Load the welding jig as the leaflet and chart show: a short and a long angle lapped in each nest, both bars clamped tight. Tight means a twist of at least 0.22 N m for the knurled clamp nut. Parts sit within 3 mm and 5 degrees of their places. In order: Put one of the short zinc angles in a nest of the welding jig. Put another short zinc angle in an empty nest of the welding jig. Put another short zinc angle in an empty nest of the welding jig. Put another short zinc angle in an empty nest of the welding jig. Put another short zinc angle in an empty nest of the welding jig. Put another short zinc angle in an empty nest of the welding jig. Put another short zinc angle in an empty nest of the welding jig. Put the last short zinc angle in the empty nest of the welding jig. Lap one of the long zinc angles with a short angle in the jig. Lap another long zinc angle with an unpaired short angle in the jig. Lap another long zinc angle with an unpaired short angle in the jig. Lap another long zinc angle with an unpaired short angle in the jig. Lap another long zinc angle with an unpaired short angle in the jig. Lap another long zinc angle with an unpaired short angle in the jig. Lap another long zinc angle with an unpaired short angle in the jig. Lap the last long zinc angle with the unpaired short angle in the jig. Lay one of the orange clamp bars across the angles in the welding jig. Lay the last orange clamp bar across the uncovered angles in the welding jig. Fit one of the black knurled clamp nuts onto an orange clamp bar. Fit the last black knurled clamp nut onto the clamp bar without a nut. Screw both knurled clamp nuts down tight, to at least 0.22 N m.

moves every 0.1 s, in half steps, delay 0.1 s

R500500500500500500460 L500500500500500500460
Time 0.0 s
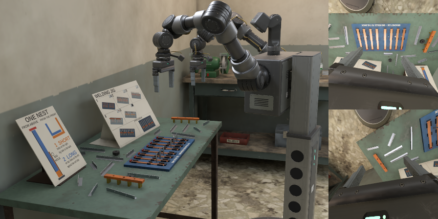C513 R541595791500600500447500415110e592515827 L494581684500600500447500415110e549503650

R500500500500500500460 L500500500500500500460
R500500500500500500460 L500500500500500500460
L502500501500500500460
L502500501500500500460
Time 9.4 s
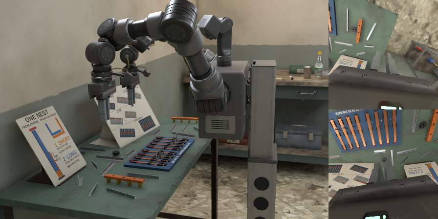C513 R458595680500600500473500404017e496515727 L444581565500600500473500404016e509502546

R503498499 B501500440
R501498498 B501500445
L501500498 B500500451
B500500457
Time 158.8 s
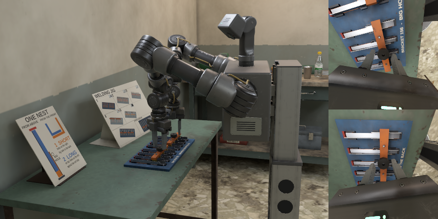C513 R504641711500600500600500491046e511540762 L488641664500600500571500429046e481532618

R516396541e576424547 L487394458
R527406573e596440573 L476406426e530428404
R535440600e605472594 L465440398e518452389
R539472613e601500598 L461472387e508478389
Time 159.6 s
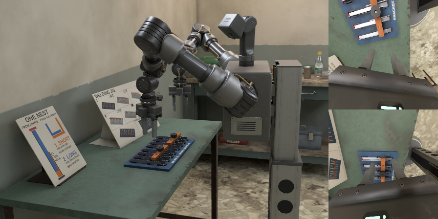C513 R514620739500600499600500491046e543527787 L478619637500600500571500429046e487515585

hold
hold
L502500501
hold
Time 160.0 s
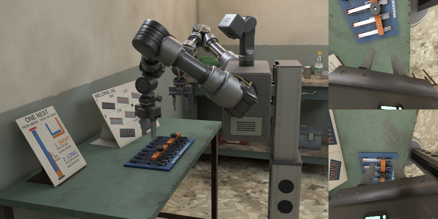C513 R514620739500600500600500491046e544528788 L478620636500600500571500429046e486517583

hold
R500500500
hold
hold
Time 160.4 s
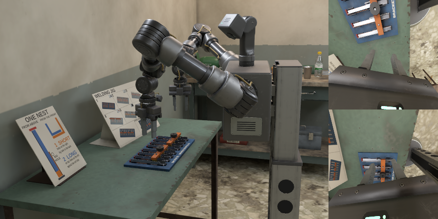C513 R514620739500600500600500491046e544528788 L478620636500600500571500429046e486517583

hold
hold
hold
hold
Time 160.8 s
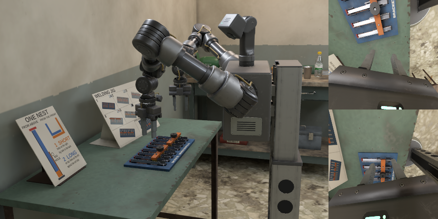C513 R514620739500600500600500491046e544528788 L478620636500600500571500429046e486517583

done
